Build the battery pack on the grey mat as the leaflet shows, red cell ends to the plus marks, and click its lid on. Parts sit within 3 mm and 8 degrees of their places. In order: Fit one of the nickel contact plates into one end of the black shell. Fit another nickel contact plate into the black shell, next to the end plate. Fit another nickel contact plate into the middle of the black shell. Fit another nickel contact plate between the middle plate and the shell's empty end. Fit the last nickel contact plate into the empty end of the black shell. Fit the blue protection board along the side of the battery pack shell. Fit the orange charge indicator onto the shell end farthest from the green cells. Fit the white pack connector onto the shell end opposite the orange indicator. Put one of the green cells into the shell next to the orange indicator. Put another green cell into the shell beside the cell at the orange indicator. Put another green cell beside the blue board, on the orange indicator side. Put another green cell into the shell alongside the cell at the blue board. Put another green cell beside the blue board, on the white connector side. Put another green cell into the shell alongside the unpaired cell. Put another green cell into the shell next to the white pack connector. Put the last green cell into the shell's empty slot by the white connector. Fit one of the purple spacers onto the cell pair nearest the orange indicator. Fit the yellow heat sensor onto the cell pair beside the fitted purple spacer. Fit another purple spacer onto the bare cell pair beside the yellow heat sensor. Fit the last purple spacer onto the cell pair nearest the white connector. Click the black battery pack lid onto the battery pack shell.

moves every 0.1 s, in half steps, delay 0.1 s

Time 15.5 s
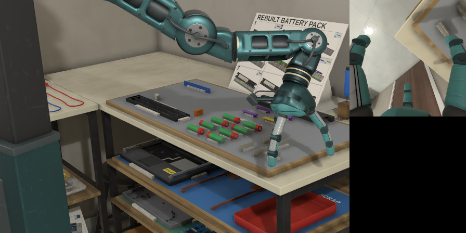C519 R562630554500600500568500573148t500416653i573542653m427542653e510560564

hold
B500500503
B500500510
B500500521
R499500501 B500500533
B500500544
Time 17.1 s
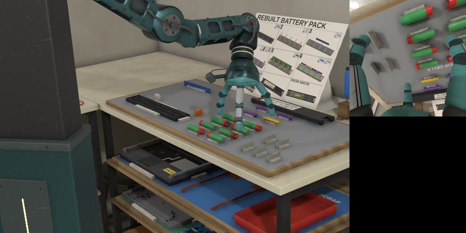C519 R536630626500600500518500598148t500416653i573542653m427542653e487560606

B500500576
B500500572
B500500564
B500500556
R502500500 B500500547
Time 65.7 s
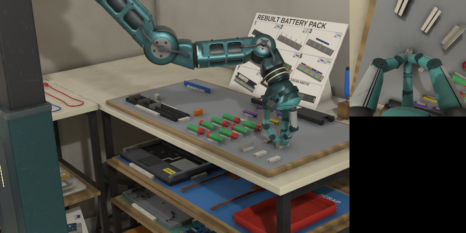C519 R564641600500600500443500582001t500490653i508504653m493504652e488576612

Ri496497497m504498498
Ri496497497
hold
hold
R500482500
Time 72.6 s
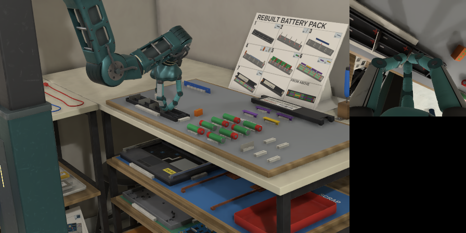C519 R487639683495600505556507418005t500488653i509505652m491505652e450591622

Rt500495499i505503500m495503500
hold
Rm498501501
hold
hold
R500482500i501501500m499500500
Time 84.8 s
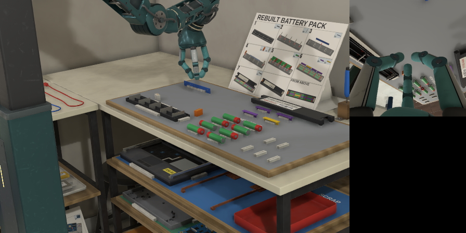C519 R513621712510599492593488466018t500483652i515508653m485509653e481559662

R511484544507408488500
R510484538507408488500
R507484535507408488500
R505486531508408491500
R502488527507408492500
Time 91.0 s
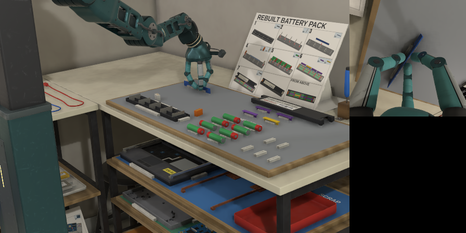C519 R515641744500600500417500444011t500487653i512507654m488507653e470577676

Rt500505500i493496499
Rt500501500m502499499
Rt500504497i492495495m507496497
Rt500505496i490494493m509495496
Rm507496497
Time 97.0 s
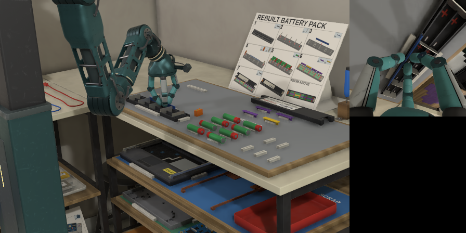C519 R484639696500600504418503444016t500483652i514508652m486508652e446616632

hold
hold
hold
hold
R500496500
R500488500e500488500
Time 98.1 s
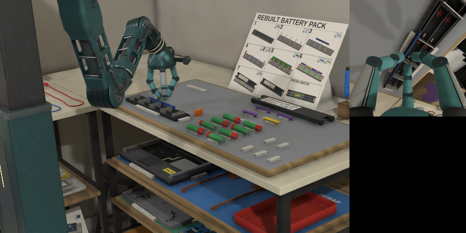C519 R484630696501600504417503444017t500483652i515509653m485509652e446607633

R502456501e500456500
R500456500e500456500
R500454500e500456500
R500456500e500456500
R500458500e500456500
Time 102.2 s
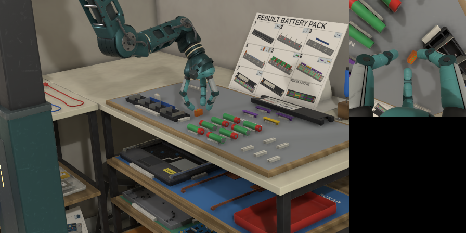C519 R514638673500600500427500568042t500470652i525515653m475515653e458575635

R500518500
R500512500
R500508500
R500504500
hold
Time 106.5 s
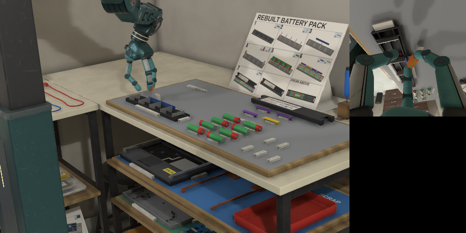C519 R466632725515597479594479474035t500470652i521512655m479512655e455553672

R449504527508586495500
R456506523508574498500
R466510517508558502500
R479518511505534503500
R493524503
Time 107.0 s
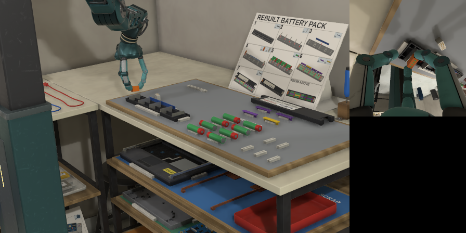C519 R455634731503598478559481421035t500470652i521512655m479512655e449559668

R500516500
hold
hold
hold
R500504500502500501500
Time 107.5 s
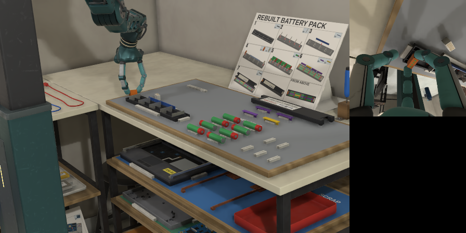C519 R454637731502598478557481420035t500470652i521512655m479512655e449559668

R502506501503500502500
R502506501
R501504503
R499504502
R499504502
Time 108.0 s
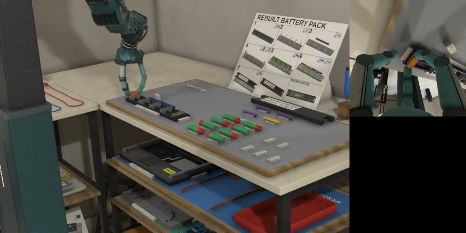C519 R454638732501598480557483420035t500470652i521512655m479512655e450558668

R503502499507502504500
R504500498514502508500
R504502493518502509500
R504502493520502505500
R501504491522500499500
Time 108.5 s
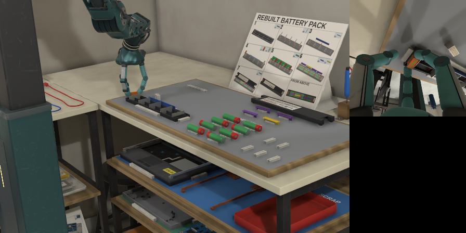C519 R455639731496600491557495418035t500470652i521512655m479512655e450565660

R498504492520500493500
R496504495515500495500
hold
hold
hold
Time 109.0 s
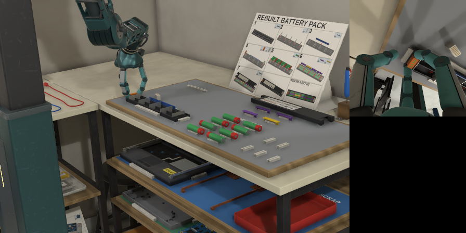C519 R455639731499600502557502418035t500470652i521512655m479512655e448570653

Ri499499500m501499500
Ri500500501m501500500
Rt500499500i501501500m499501500
Rt500498500i502501500m498501500
Rt500497500i503502499m497502500
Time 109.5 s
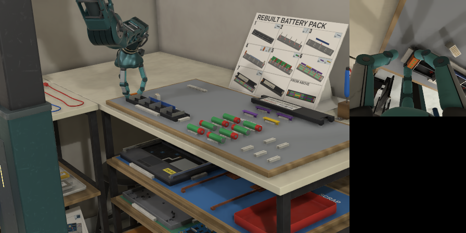C519 R455639731499600502557502418037t500469652i522512656m479512655e448570653

Rt500497500
Rt500499500i503502500m496502500
Rt500502500i504502500
Rt500504500m496502500
Rt500504500i504502501m496502501
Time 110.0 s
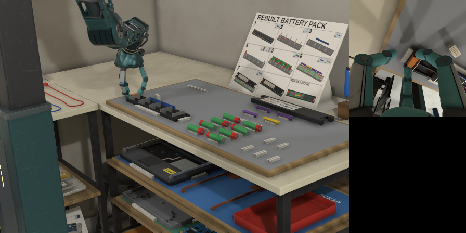C519 R455639731499600502557502418040t500469652i523514654m477513654e448570653

Rt500503500m496502501
Rt500502500m496502501
Ri503502501m496502501
hold
R500492500t500498500i505503500m495503500
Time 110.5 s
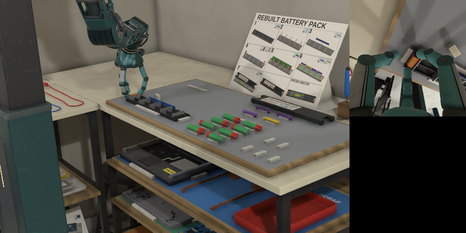C519 R455639731499600502557502418041t500472652i525514655m475515655e448570653

R501474498i507504499m493504499
R503462499498488496500i502501498m498501498
R505466499493466491500i498499498m502499498
R508476498490442489500m504498499
R513488494488424488500i497498499
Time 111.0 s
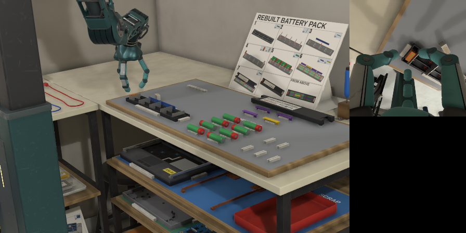C519 R456632730504600498573496432046t500470652i528516653m472516653e449568656

R516494493489412491500m502499500
R514496492492408493500
R515496490497408498500
R516496489498408499500
R518496490500406500500
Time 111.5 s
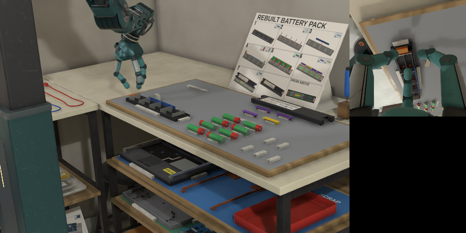C519 R460631728511599500599489506043t500470652i526515652m474515653e453559666

R518496490500406500500
R518498490500408500500
R517498491502408501500
R519498492502406501500
R520498493501406498500
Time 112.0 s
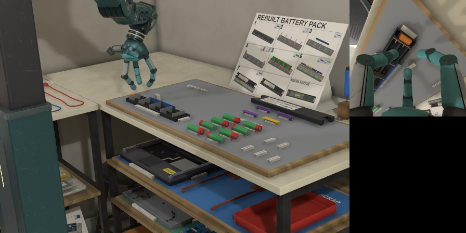C519 R465631726506599510562488577043t500470652i526515652m474515653e454552673

R519500495501408498500
R518500497501408498500
R518500497501408498500
R520500498500406500500
R521500501500406500500
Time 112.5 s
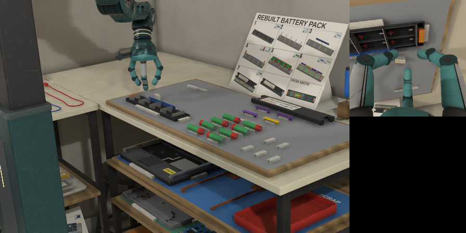C519 R470631725497599513485487598043t500470652i526515652m474515653e453552673

R521500501500408500500
R520504502500408500500
R521502503500406500500
R520502505499406497500
R519504504500406496500
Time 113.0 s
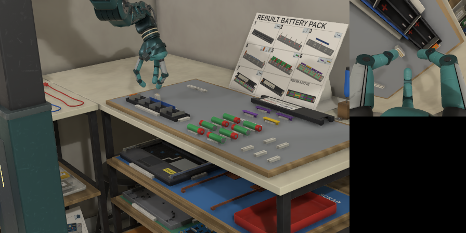C519 R475631726488599506418487555043t500470652i526515652m474515653e451557669

R517504503501408494500
R517504503503408490500
R517504503503416488500
R515506502502426485500
R511508502501442487500
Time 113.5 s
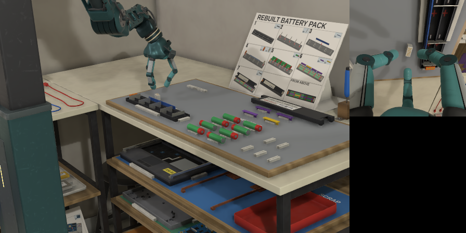C519 R480632726495600500402495482043t500470652i526515652m474515653e449565660

R506512501502460489500
R503512502501478494500
hold
hold
hold
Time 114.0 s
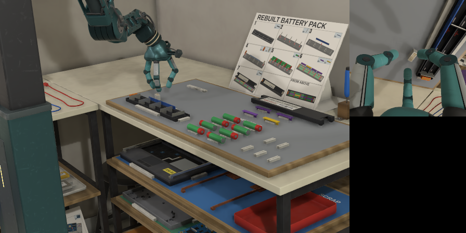C519 R481634727500600500407500463043t500470652i526515652m474515653e448567657

R498506499502502501500
R499514497500504500500
R499522497500504500500
R500522500500504500500
R500522500
R500518500
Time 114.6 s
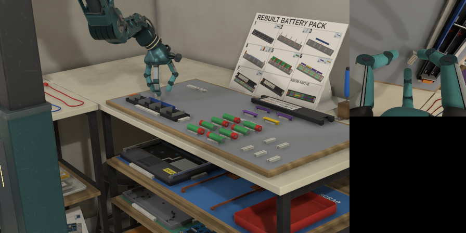C519 R480638726500600500406500466043t500470652i526515652m474515653e448566658

R500514500
R500508500
hold
hold
hold
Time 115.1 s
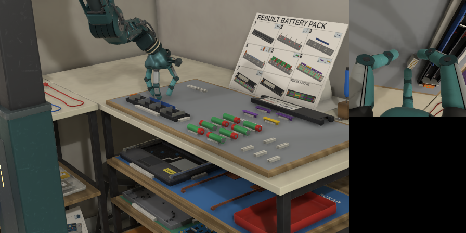C519 R480641726500600500406500466043t500470652i526515652m474515653e448566659

Ri497499501m503499501
hold
hold
Ri497499501m503499501
hold
Ri497499500m503499500
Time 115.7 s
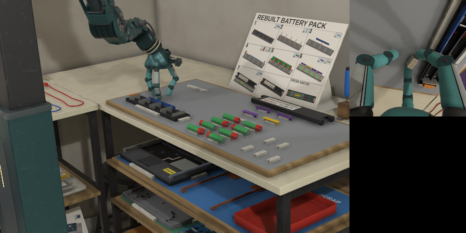C519 R480641726500600500406500466038t500470652i523513654m477513654e448566659

Ri497499500m503499500
hold
Ri497499500m503499500
Ri497499500
Rm503499500
Ri497499500
R500498500
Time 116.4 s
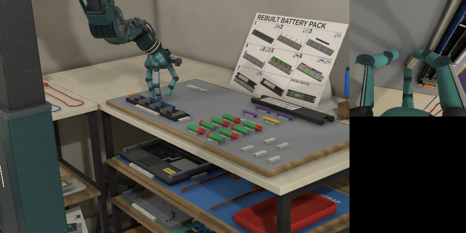C519 R480641726500600500406500466035t500471652i521512655m479512655e448566659

R500488500
R501472498
R503454490502506501500
R510446476502514501500
R521452442504534500500
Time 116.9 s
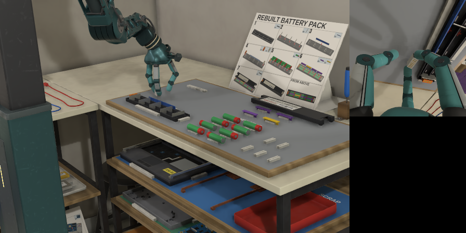C519 R481634725500600501405500468035t500471652i521512655m479512655e448569655

R532466407508552502500
R540480382510566506500
R542488371512574507500
R541496369511578509500
R540502368510580511500
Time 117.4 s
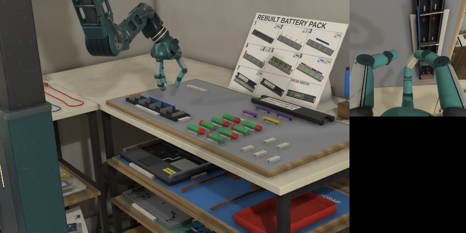C519 R490627700499599510402497519035t500471652i521512655m479512655e447578635

R538508371509580512500
R535514376508576514500
R528524391508568514500
R522532413505556510500
R513540447501536505500
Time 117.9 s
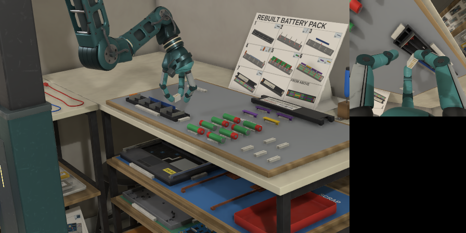C519 R498630669497598521435482573035t500471652i521512655m479512655e445581620

R507540481
R501528498
R500510500500500500500
hold
hold
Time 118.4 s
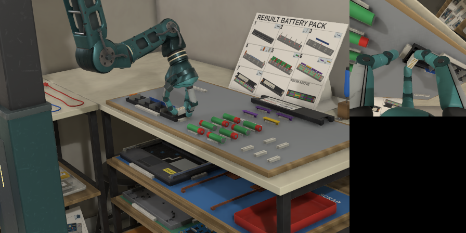C519 R499637665498598522443481580035t500471652i521512655m479512655e445581619

R500500500
hold
R502502501498500499500
R502504501497500498500
R500506500497502498500
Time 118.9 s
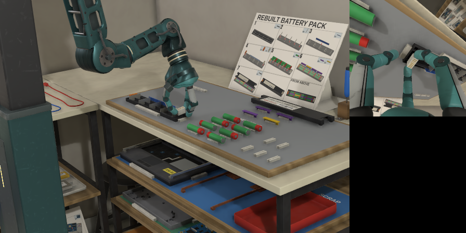C519 R499637665498598521443482580035t500471652i521512655m479512655e445581619

R500506500
R501504498
R501504498
R498504499497500498500
R496502500490500494500
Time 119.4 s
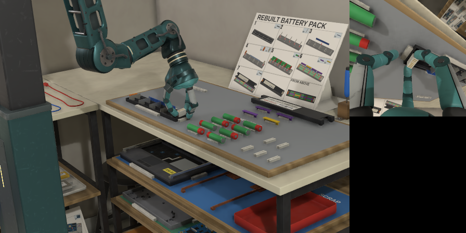C519 R500638665499598520444483581035t500471652i521512655m479512655e445581620

R495500504485502491500
R496502507482502491500
R498504508479502497500
R500504507476500504500
R503502507481500508500
